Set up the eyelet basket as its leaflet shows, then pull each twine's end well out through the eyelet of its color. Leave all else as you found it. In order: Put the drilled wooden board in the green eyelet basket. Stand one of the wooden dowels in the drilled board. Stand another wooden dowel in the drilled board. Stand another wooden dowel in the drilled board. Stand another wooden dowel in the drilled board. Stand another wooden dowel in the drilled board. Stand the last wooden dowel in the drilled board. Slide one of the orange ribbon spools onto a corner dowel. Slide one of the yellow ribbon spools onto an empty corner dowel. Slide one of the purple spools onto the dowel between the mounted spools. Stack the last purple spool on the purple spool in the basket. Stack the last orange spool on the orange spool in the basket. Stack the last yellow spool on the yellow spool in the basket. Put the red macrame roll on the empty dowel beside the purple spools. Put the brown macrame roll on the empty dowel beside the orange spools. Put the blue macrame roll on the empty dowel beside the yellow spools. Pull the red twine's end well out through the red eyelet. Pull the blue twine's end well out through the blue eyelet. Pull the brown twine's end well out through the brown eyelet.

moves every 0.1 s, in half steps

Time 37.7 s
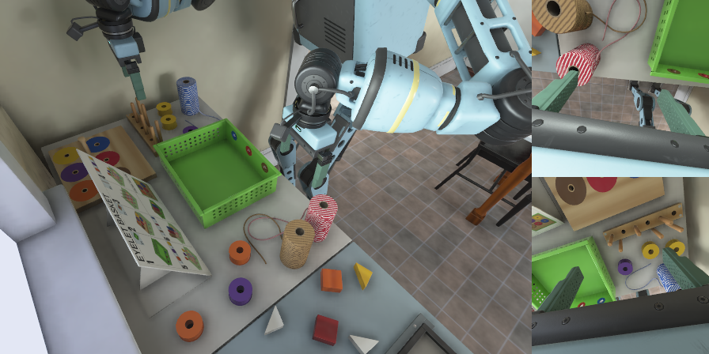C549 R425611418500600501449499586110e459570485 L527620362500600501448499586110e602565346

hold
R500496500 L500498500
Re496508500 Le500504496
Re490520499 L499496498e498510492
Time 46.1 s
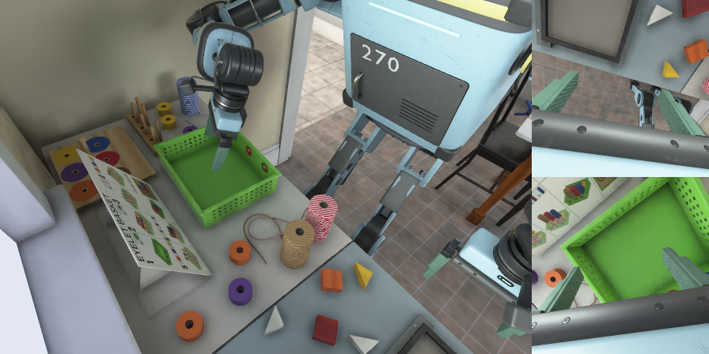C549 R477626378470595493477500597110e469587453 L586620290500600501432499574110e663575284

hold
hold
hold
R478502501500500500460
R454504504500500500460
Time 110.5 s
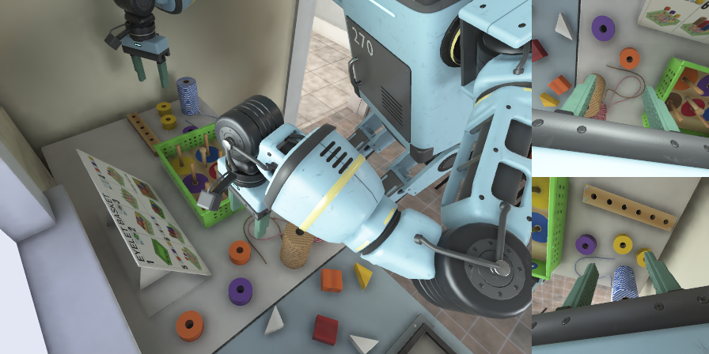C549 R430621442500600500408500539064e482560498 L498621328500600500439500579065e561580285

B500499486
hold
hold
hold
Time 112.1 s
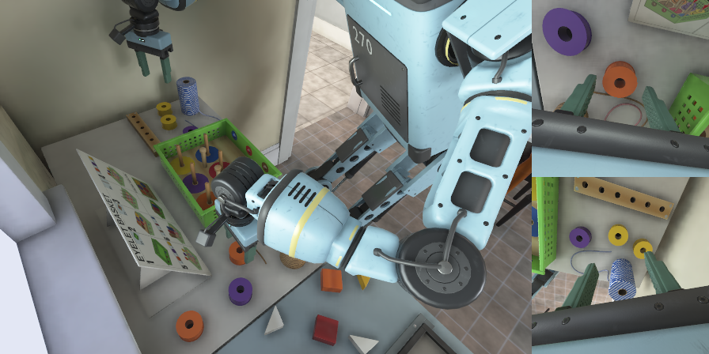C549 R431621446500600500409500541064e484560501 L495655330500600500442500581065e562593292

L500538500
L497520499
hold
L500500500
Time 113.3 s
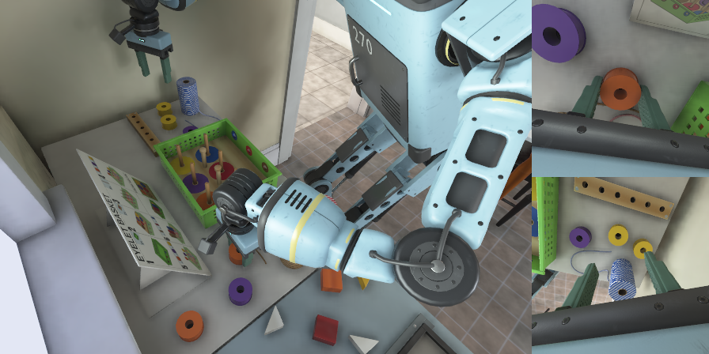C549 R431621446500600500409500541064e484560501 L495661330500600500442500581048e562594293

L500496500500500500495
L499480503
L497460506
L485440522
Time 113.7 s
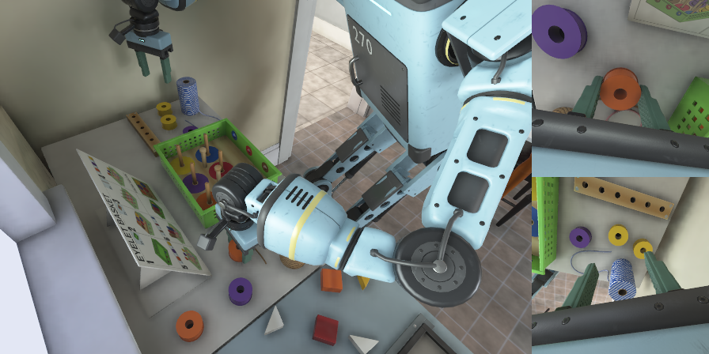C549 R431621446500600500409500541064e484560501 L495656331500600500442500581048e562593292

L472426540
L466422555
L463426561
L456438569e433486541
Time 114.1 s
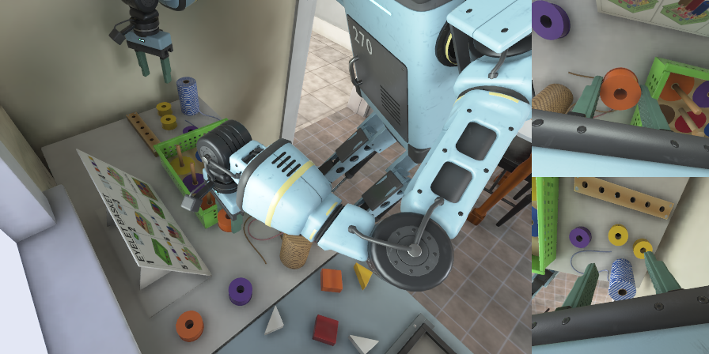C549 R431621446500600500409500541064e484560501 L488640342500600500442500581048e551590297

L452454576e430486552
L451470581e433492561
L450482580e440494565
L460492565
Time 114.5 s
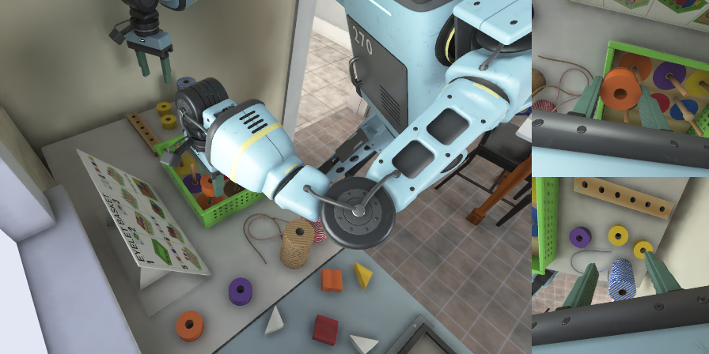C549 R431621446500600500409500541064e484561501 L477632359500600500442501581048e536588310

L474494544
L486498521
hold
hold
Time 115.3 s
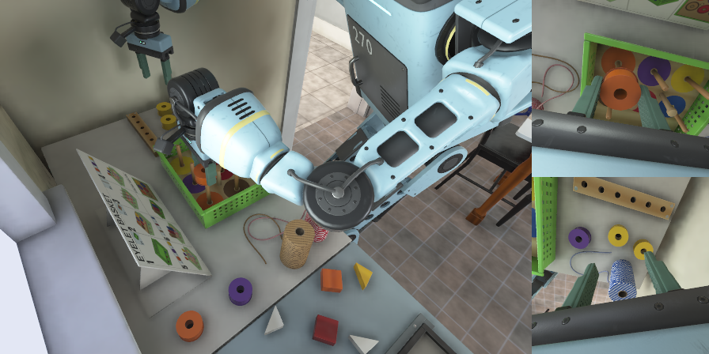C549 R431624445500600500409500541064e484561501 L474633365500600500442500581048e532588315

R502560499 L503528494
R502568499 L501528497
R502574499 L502538499
R502572499500502500500 L500546500
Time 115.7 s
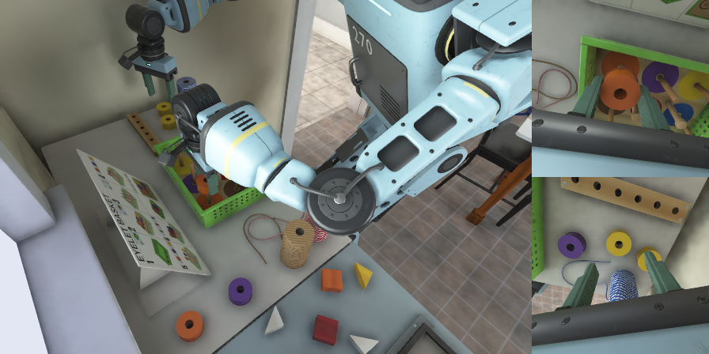C549 R431639445500600500409500541064e485568499 L474641364500600500442500581048e534591315

R502572499 L500556500
R502572499e505526484 L501560502
R502568499 L500550500
R503562501 L500536500
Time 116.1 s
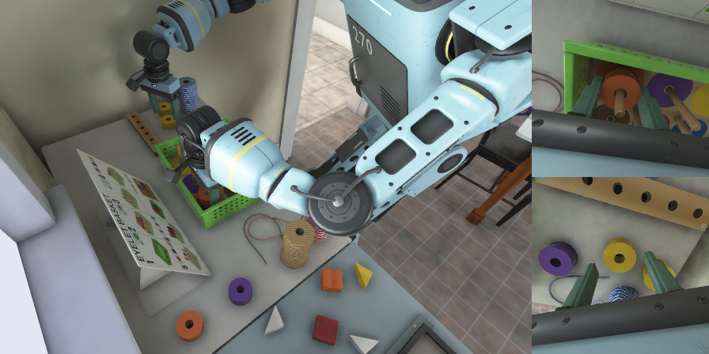C549 R432654445501600500409500541064e486575495 L474653364500600500442500581048e536595318

R502554499 L500526500
R500540500 L500518500
R500522500 L500508500
hold
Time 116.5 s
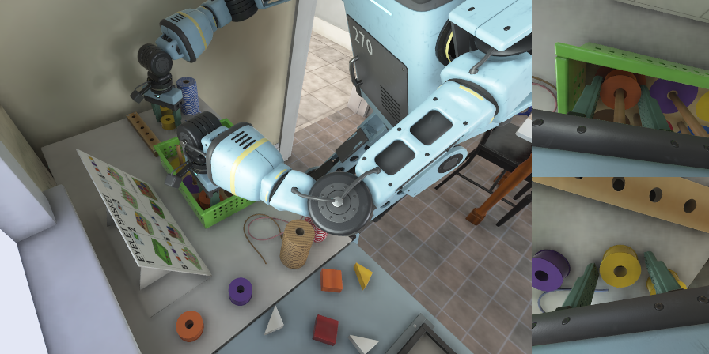C549 R432662445500600500409500541064e487579492 L474655364500600500442500581048e537596318

hold
R500498500498500501495 L500504500500502500510
L500504500500502500509
R500500500500500500495
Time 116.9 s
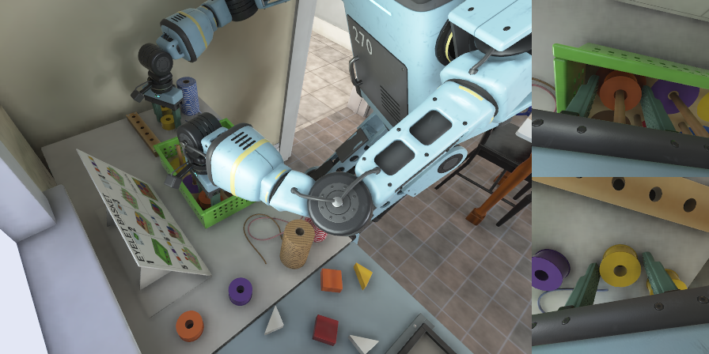C549 R432662445500600500409500541055e487579493 L474656364500600500442500582057e537596319

R499500498 L500500500
R499500498500500500495
hold
R500500500500500500495
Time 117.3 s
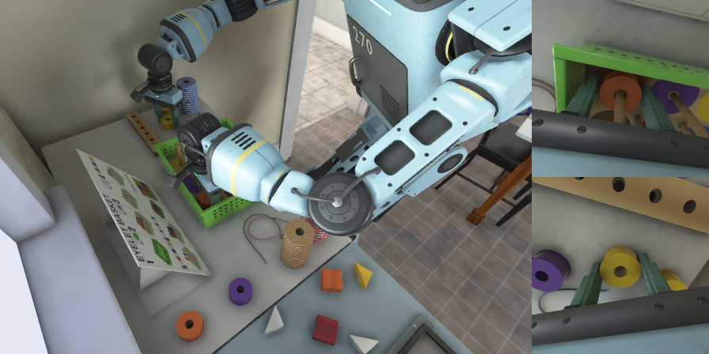C549 R432662445500600500409500541048e487579492 L474656364500600500442500582057e537596319

hold
R500500500500500500495
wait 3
L500498500
L500482500
R500496500 L500462500
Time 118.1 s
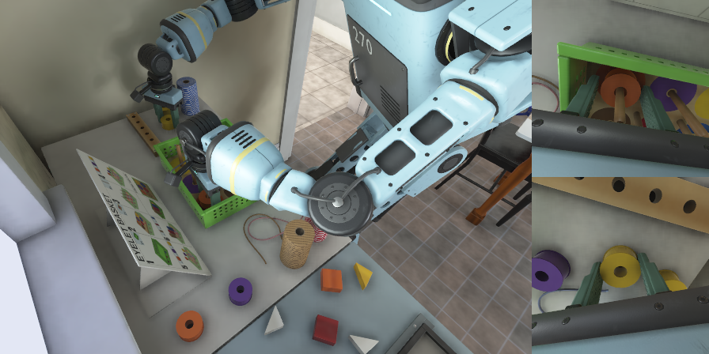C549 R432661445500600500409500541048e487579492 L474653364500600500442500582057e537596318

R502482499500502500500 L500442500e490476485
R502464492500504500500 L501428497e488470482
R513448466500510500500 L506424485e496472475
R525440441500516500500 L513432470502500499508e507476467
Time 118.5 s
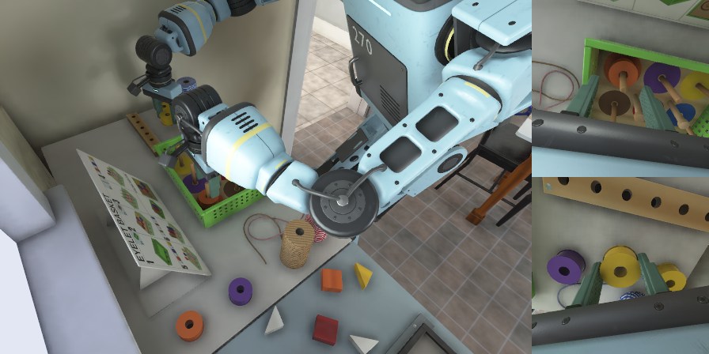C549 R434653440500600500411500547048e486577494 L475638362500600500443500582058e535590314

R529436427500520500500 L523458442e525482450
R531440424502524499500 L531484419
R532442421501524497500 L537506409
R533446418499524498500e488478457 L537516409
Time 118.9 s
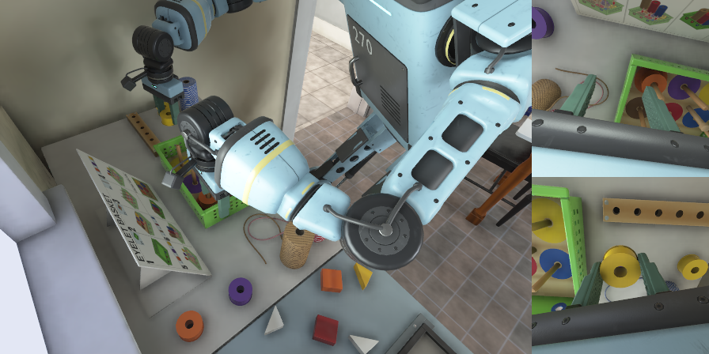C549 R441639423500600500421500562048e483572487 L482635344500600500442500582065e544588301

R534452416500526500500 L536526412
R536462415500526500500 L536530412
R538476411499526498500 L536532412
R535486413499526498500 L536532415
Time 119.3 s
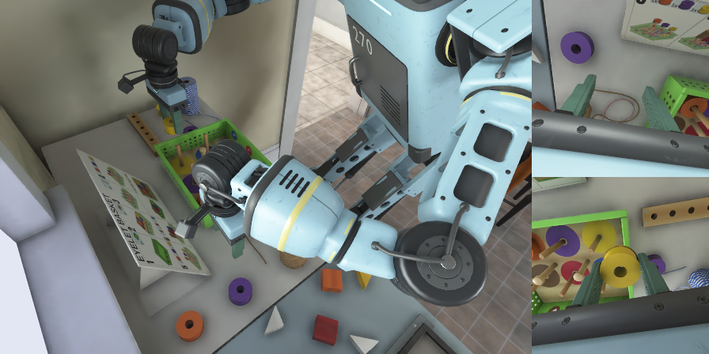C549 R449632403500600500435500576048e482570475 L490642325500600501442500582065e558587290

R527498433500520500500 L534532416
R519506456498514501500 L531530419e549482469
R509506479 L526522438
L518514458
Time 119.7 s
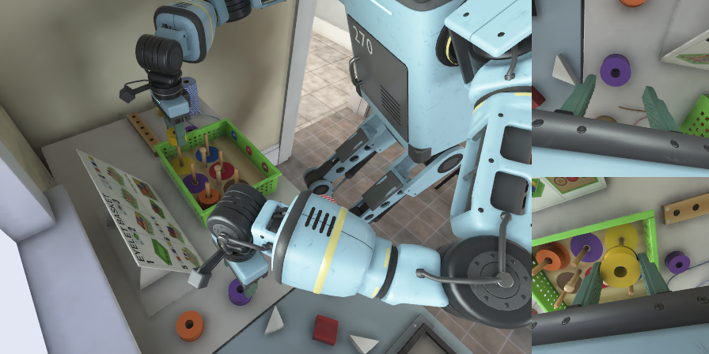C549 R452633395500600500442500582048e483571466 L497648309500600501442499582065e569584284

R500500500 L509508479
hold
hold
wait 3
R499500498
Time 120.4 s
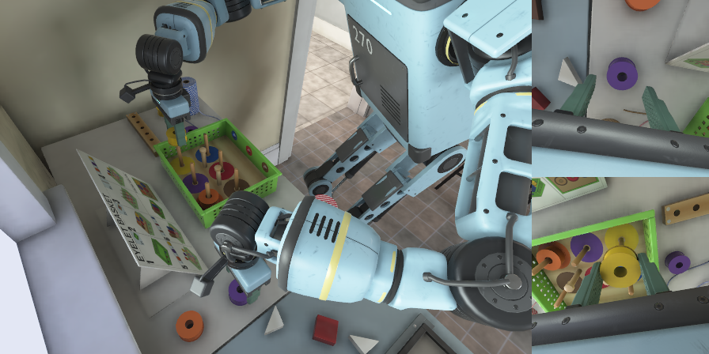C549 R452633395500600500442500581048e483571466 L497648308500600500442500582065e570584283

hold
hold
hold
R498512501 L498514501
R496524502 L496530502
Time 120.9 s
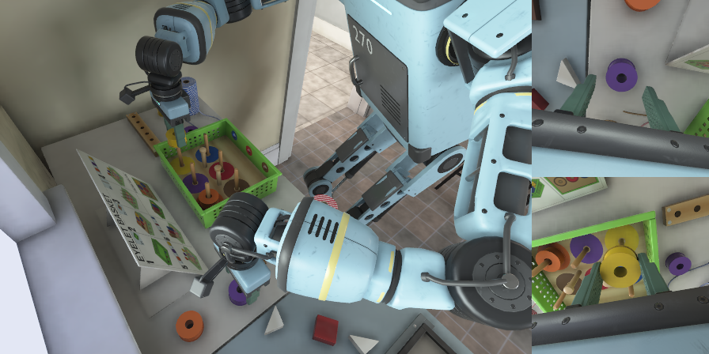C549 R452634395500600499442500581048e483571465 L497650308500600500442500582065e570584283

R496528502 L496542502
R498526501e500504496 L496544502
R500538500 L500540500
R498548501 L500530500498500501495
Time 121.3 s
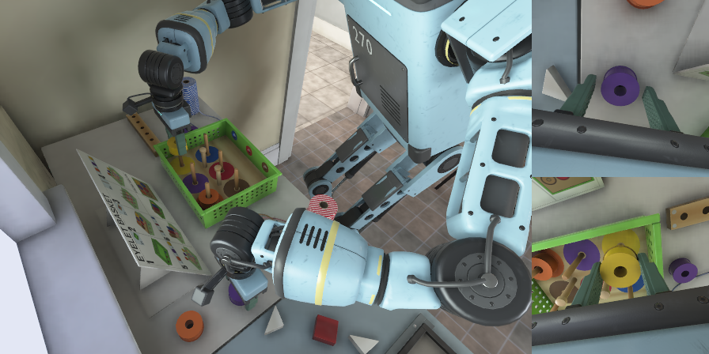C549 R452642395500600500442500581048e484574464 L497659308500600500442500582065e569588286

R500556500 L500516500
R500558500 L500506500500500500495
R500550500 L500500500500500500495
R500536500
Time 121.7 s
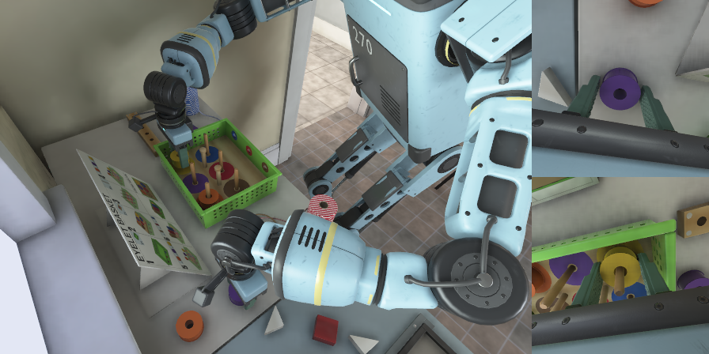C549 R452654395500600500442500581048e486579462 L497661308500600500442500582055e569589286

R502526499 L500500500500500500495
R500518500500500500510
R500508500502500499509 L500500500500500500495
R500502500
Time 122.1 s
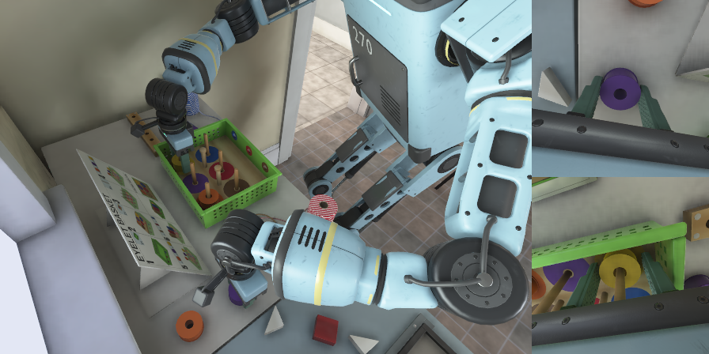C549 R452657395500600500442500581057e488581460 L497661308500600500442500582049e569589286

hold
L500496500
L499482503500500500495
L494464510
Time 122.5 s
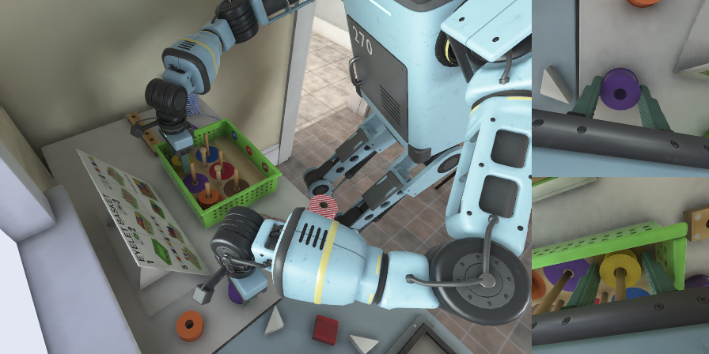C549 R452657395500600500442500581057e488581460 L496658308500600500442500582049e569588286

L482454537
R498498501 L469452565
R498482501 L462450577500498500500e447498524
R500460500 L460452581
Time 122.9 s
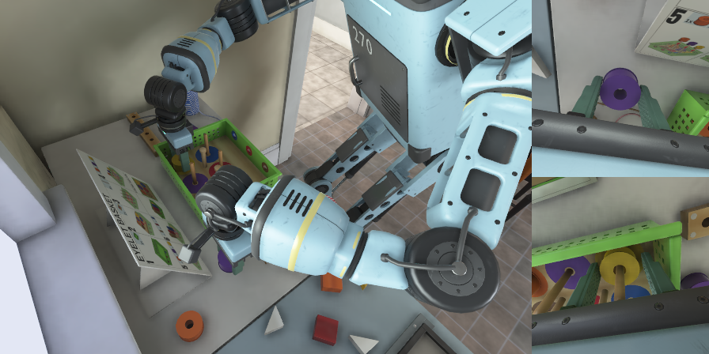C549 R451654395500600500442500581057e487581461 L489647322500600500442500581049e561588289

R500438500 L461452583
R500424504e481462524 L463454584
R502422520 L462456585
R501434543500500500508 L460460585
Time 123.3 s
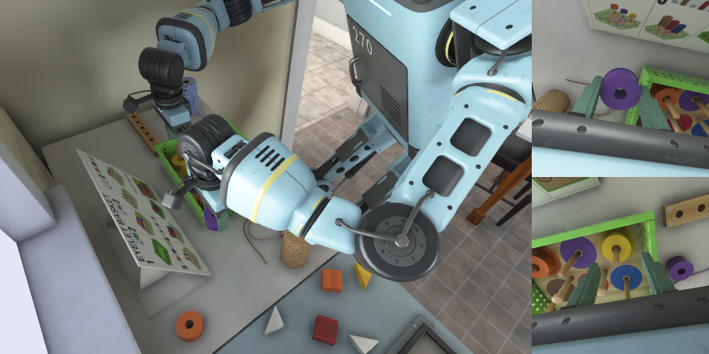C549 R452638398500600500442500581058e483573466 L481637341500600500442500581049e548588298

R500462571 L456466587
R500488593 L456476590e439492563
R501508602500500500500 L457486592e441490568
R500522600 L457492592e444492573
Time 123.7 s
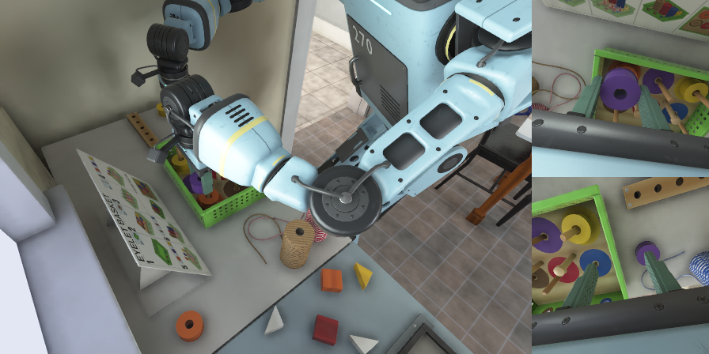C549 R452636419500600500442500581065e483572486 L471632361500600500442501581049e534587312

R502542588 L458496591e449494578
R501554570 L460498585e456490578
R500552541 L466498568501498502500e468488563
R499544519 L477498546
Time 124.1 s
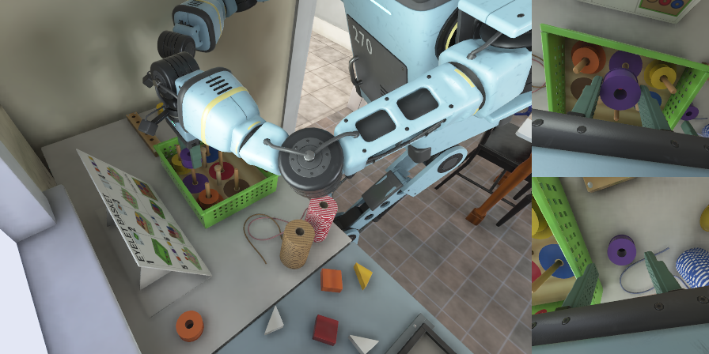C549 R452647432500600500442500581065e487575498 L463632378500600500441500581049e524585329

R500526504 L489500522
hold
hold
hold
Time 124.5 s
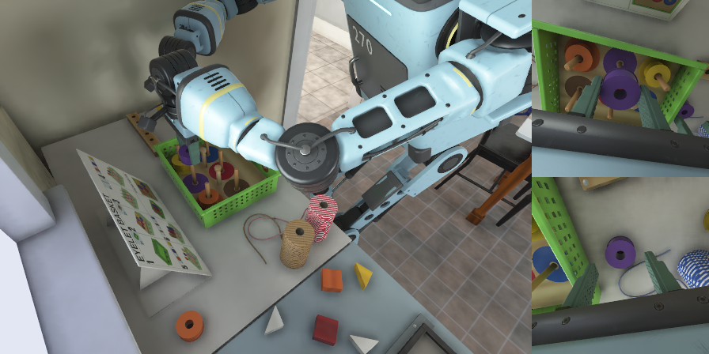C549 R452649432500600500442500581065e487577498 L463632380500600500441500581049e523584332

L500512500
L500524500
L502528499
R500502500 L502528499
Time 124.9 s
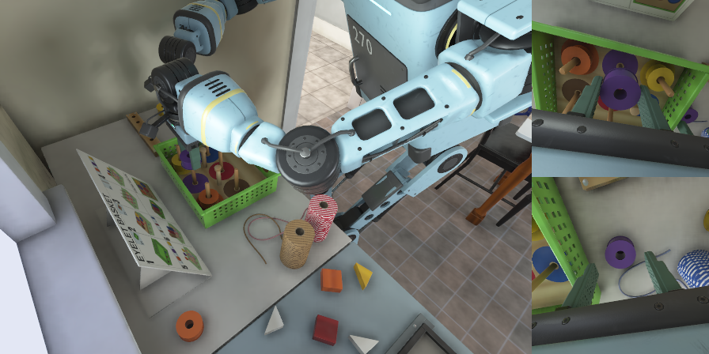C549 R452649432500600500442500581065e487577498 L463637380500600500441500581049e524586332

R502514499 L500538500
R502530499 L500548500
R503542501 L500556500
R500544500 L500560500
